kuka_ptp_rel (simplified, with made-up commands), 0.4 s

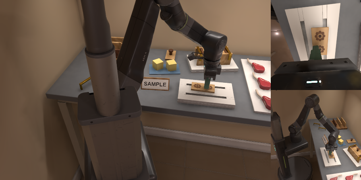R joints 62 37 89 0 54 -128, 228 -457 54, 0 0 -100, 92 -40 0, 0. Torso joints 457. Base. Camera -524 -8 704, 77 -12 -63, -18 -98 -4

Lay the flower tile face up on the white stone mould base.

PTP_REL {A1 -1.27, A2 -0.88, A3 -0.67, A4 0.03, A5 1.66, A6 2.74}
GRIP(40.0)
